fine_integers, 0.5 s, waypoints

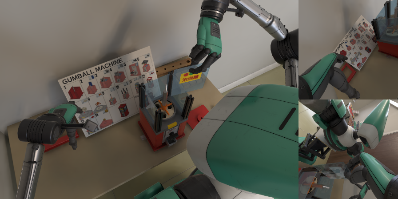R 354 -74 464, 8 47 -88, -95 30 7, 0, tips 15 39 124, 25 51 125, 7 53 125, -10 43 56, -22 42 51. L 431 300 316, 0 1 -100, -91 42 0, 96, tips 15 16 121, 21 -108 123, 4 -110 123, -13 -111 119, -28 -108 100. Base. Camera 58 255 925, 48 -29 -83, -50 -86 1
35358,-7376,46375,-16108,22270,4874,0,1481,3880,12375,2466,5072,12540,655,5262,12481,-1011,4335,5556,-2203,4224,5064,43077,29996,31594,-16816,26457,35,9600,1521,1591,12107,2126,-10795,12329,410,-11022,12349,-1279,-11103,11945,-2830,-10840,9951,0,0,0

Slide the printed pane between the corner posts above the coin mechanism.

34629,-3459,45012,-18799,19341,6364,0,1781,5479,11775,2164,4182,12171,576,4574,12118,-1024,4363,5542,-2144,4174,5110,43093,30017,31621,-16818,26460,21,9600,1556,1606,12104,2160,-11199,12065,416,-11038,12346,-1274,-11106,11941,-2835,-10854,9941,22,-2,0
